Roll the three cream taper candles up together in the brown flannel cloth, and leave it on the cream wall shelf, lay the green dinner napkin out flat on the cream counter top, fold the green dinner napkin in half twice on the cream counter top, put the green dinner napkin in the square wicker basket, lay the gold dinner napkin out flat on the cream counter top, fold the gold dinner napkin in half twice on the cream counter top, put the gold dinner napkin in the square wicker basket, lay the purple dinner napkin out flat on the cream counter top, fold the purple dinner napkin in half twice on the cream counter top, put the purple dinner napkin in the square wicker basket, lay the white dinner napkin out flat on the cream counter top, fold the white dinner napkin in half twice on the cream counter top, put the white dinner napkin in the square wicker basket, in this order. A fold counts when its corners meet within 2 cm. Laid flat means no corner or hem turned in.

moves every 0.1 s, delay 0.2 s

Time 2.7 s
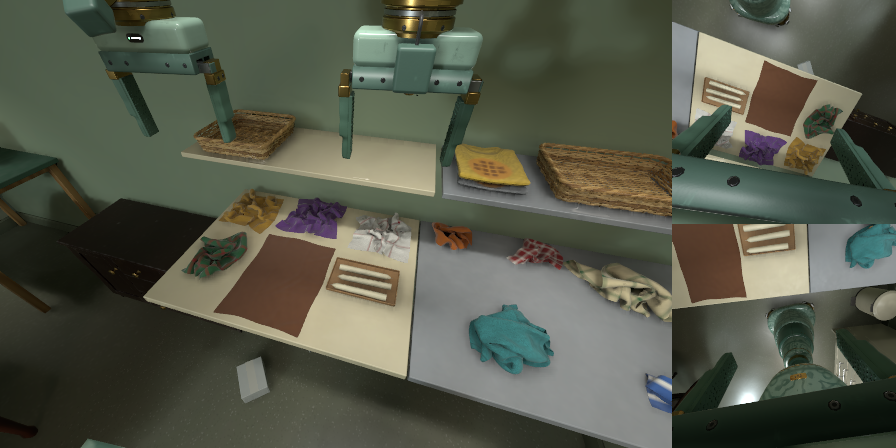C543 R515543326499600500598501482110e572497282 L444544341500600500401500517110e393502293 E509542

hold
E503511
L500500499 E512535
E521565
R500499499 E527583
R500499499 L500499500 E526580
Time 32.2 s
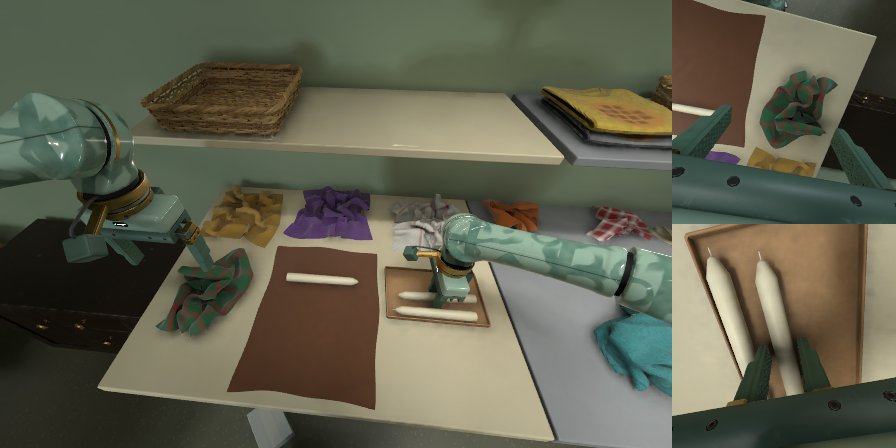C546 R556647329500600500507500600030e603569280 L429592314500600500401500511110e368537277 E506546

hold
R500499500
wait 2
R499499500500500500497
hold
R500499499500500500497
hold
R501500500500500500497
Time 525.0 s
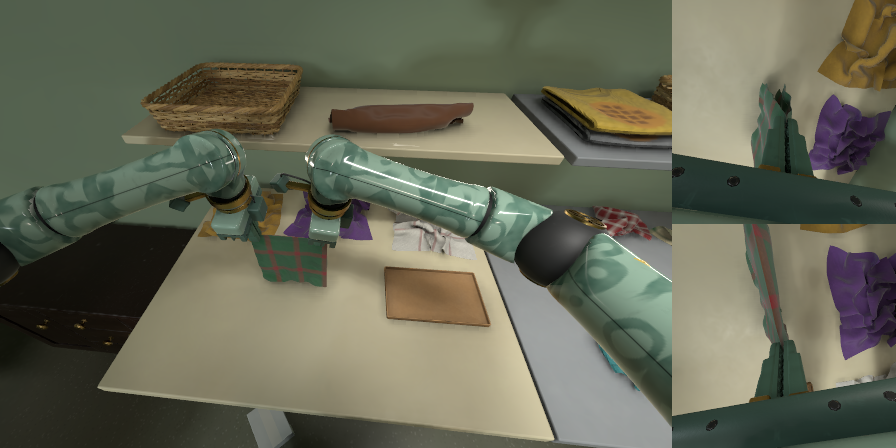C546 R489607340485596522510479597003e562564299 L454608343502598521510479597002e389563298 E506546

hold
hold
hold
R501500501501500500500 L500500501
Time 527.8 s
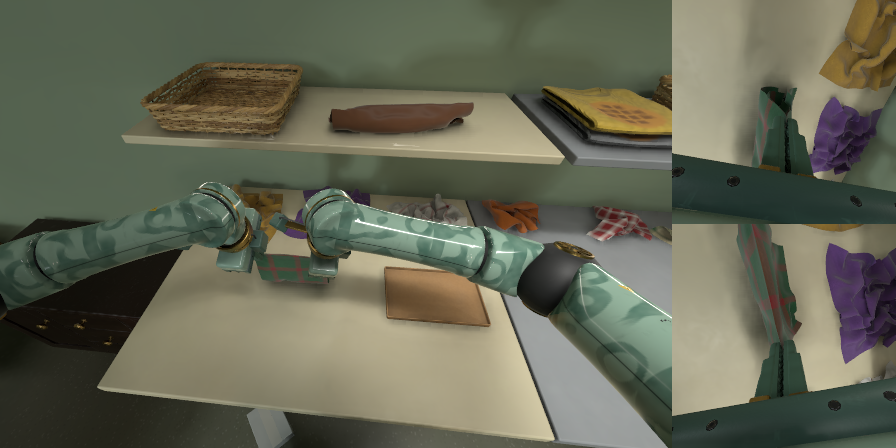C546 R489619336486591539510462592003e565574295 L453620339504593537510462592002e385572290 E506546

R499514487 L498514487
R499515486 L499515486
R499515487 L499515487
R499514487501500500500 L499515487501500500500
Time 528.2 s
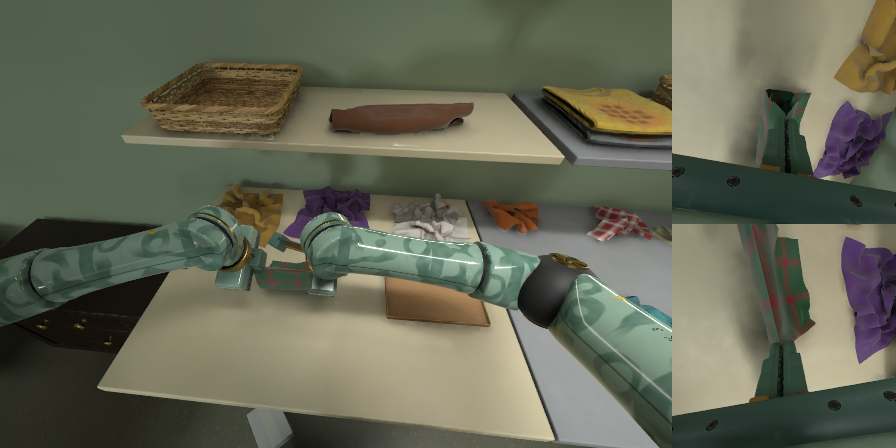C546 R488625331486591539510462592003e565578293 L453626333504592538510461592002e384575287 E506546

R499514486 L499515487
R499514486501500499500 L498515487501500500500
R499516486501499499500 L499515486501500500500
R499516487 L499516486501500500500
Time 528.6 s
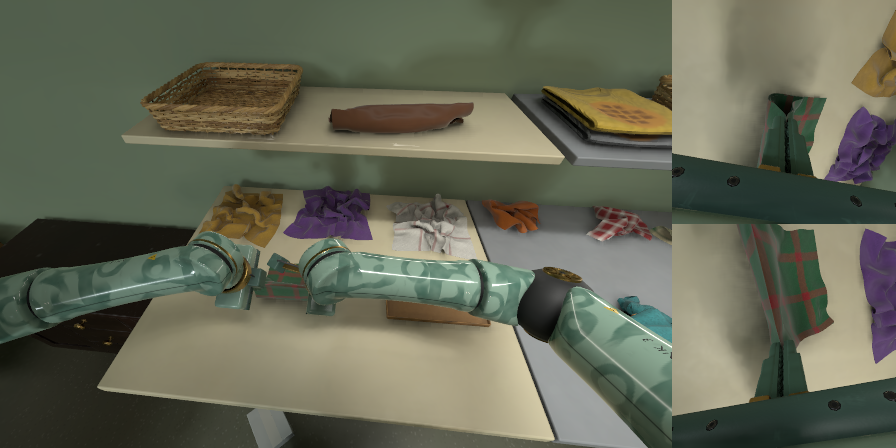C546 R487631325487591540510461591003e566582290 L452633327504592539510461591002e382578283 E506546

R499515486501500500500 L498515487502500500500
R499514487502500500500 L498514487
R499513487 L499513487501500500500
R500510487501500500500 L499511487501500500500
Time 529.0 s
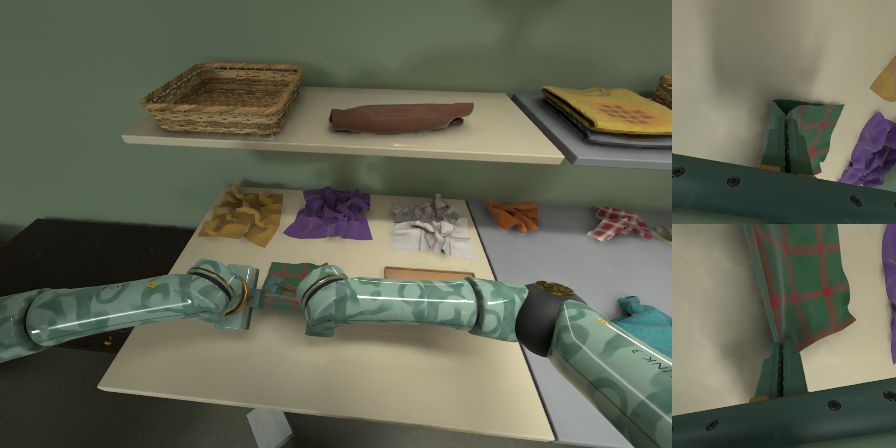C546 R487638319487590542509459591003e565587288 L451639322504591541510459591002e381581279 E506546

R500509487501500500500 L499509487502500500500
R499508487502500500500 L499508487
R499507486 L498507487501500500500
R499506486501500500500 L498507486501500500500
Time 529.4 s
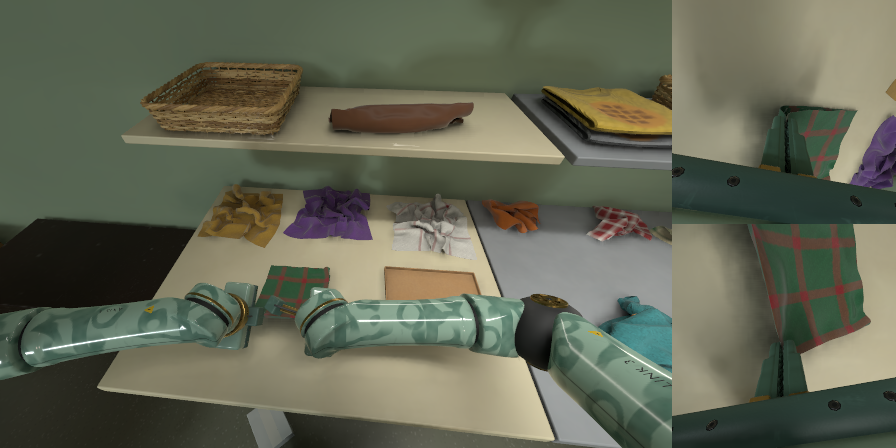C546 R486643314487589544509457590003e565591285 L451644316504590543510457590002e380583276 E506546

R499505487501500500500 L499506487502500500500
R499505488501500500500 L499504489
R500503491501500499500 L499503491
R500502495501500499500 L499502494501500500500
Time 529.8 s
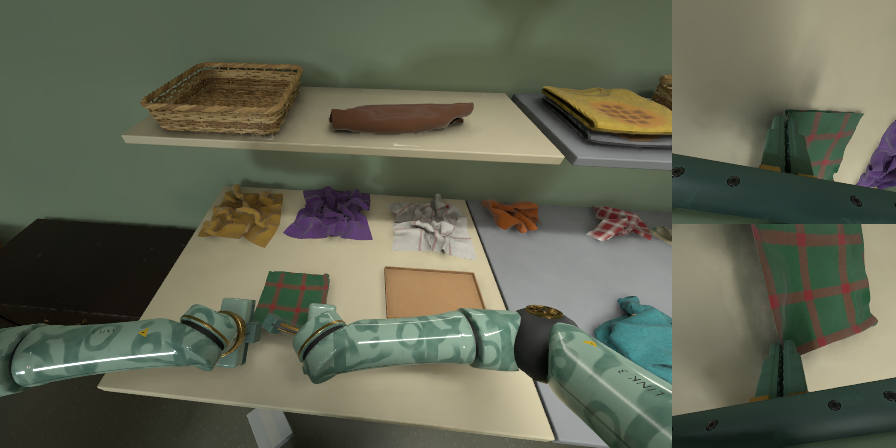C546 R486646308487588545509456589003e565594282 L450647311504589545510455589002e379585272 E506546

R500501497
hold
hold
hold
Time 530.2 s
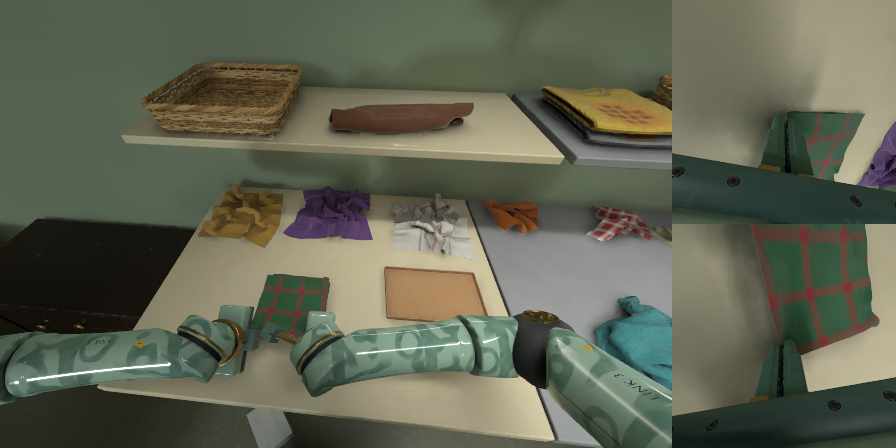C546 R486647306487588546509455589003e564595281 L450648309505589545510454588002e378585271 E506546

R500499500500500500510 L500500500500500500508
R500499500500500500507
L500499499
L500499499
hold
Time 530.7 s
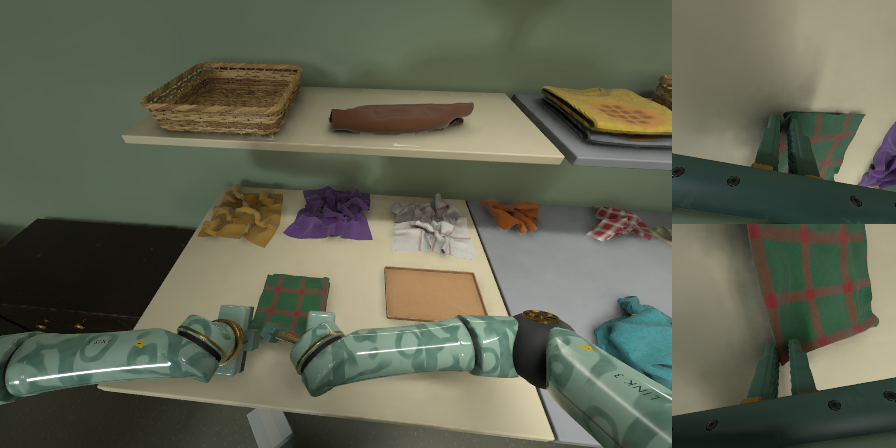C546 R486647306487588546509455589010e564595281 L450648309505589545510454588010e378585271 E506546

hold
R500499499500500500511 L500499500500500500510
R500498499 L500498500
R500497499500500500510 L500497499500500500510
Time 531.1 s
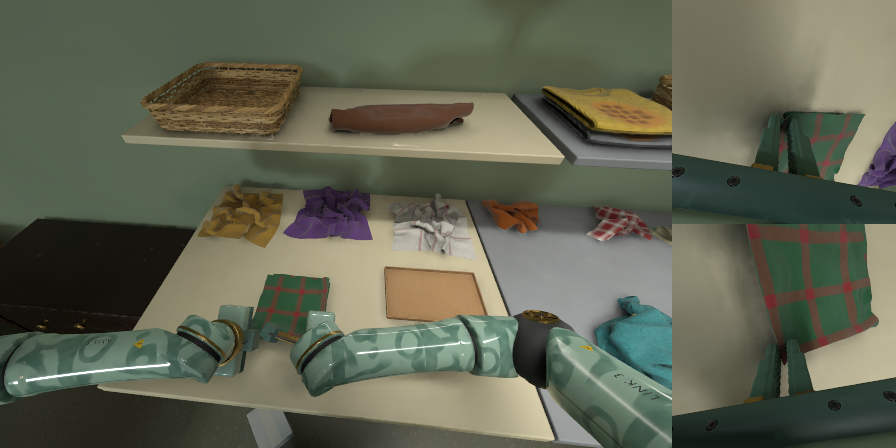C546 R486647306488588546509455589015e564595281 L450648308505589545510454589010e378585271 E506546

R500496499 L500496499
R500495500499500500500 L500495499499500500503
R500493500497500501500 L500492500496500500500
R500489500494500501505 L500489500494500501500
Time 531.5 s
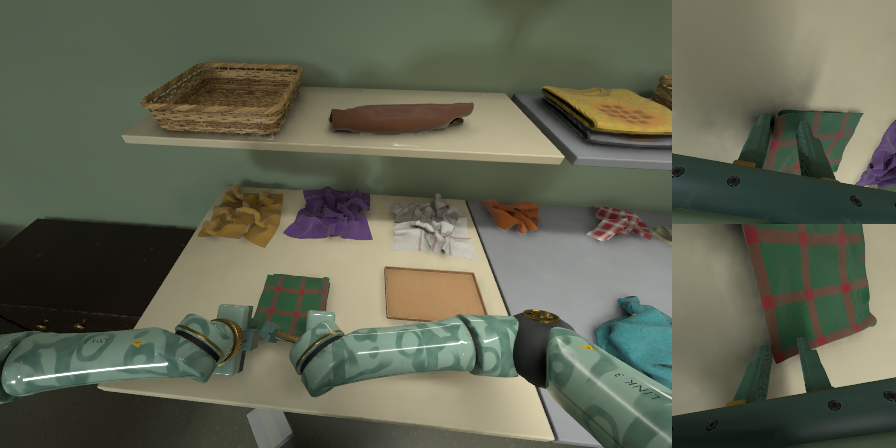C546 R485645306487588546509455589030e564595281 L450646308505589545510455589033e378585271 E506546

R501486501492500501500 L501486500492500501500
R500484501491500500500 L501484501491500501504
R500482501491500500500 L500482502491500501500
R500482501491500501504 L500482501491500501503
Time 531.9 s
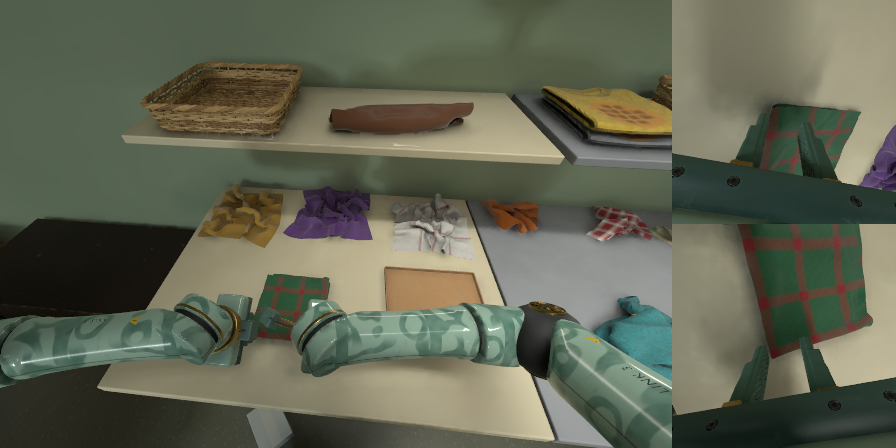C546 R486640306486592537510464593035e565593283 L450641308504593536510464593037e378582273 E506546

R501484501491500501500 L500483501491500501500
R501487501492500500503 L501487501491500501500
R500491500493500500500 L500491500492500501500
R499494500495500501500 L500495500495500500500
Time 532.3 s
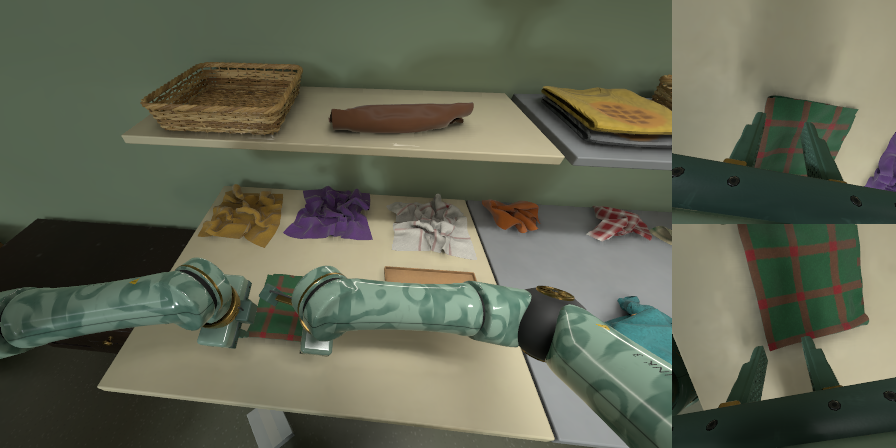C546 R486633307485596525510477597042e565588287 L450634309502597523510476597040e379578279 E506546

L500497500498500500500
L500499499500500500503
L500500499500500500500
hold
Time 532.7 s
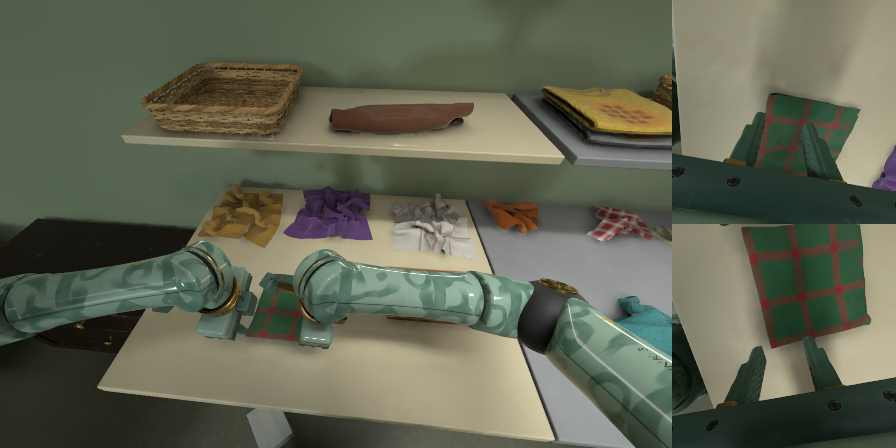C546 R485631307484597519510483598042e565586288 L450632309502598517510483598040e380576281 E506546

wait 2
E501508
E504531
E508560
E511580
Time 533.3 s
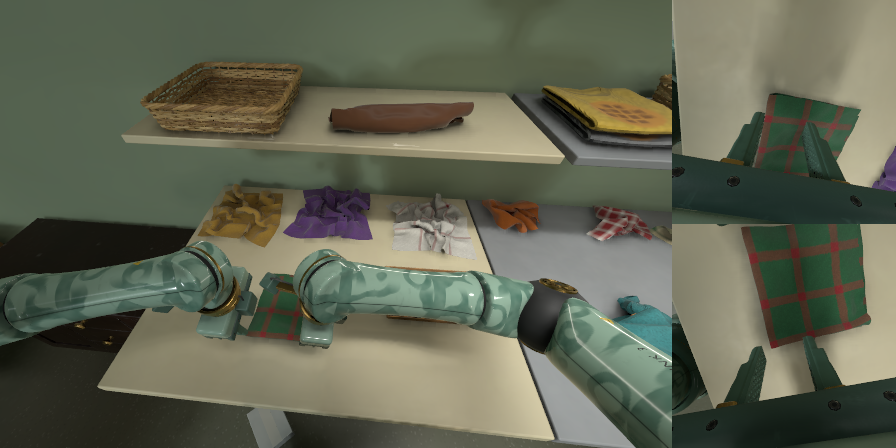C547 R486631307484597519510482598042e565586288 L450632309502598517510483598043e380576281 E506546

E510580
E507558
hold
hold
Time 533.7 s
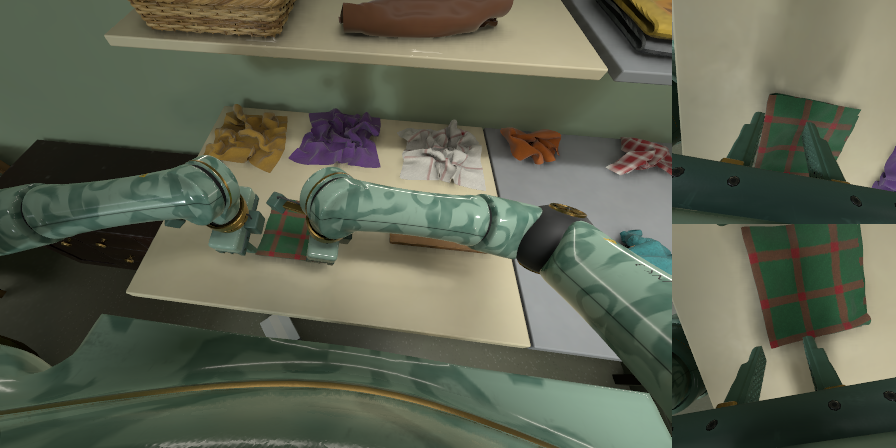C563 R488626311485597520514482597042e567581289 L453627314503598517514483597043e382571289 E508562

hold
hold
hold
hold
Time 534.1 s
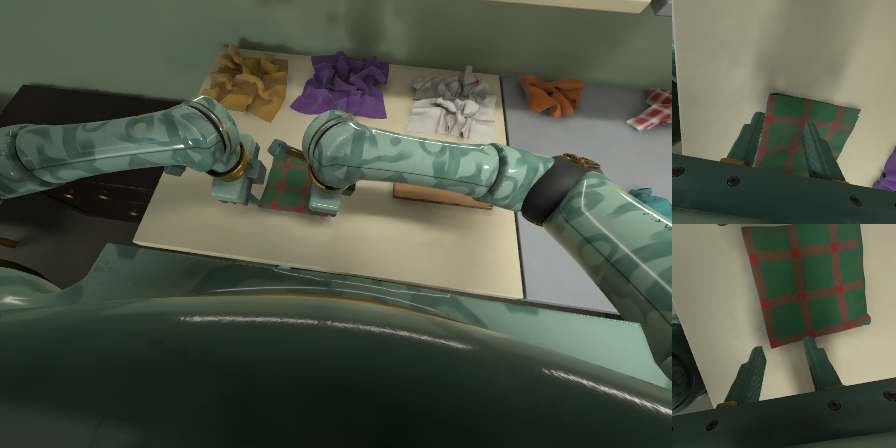C569 R489624312485597520515482597042e568579289 L454625316503598517515483597043e382570292 E509569

E500499
E499486
E495460
E492432
E489417
E490425
E494451
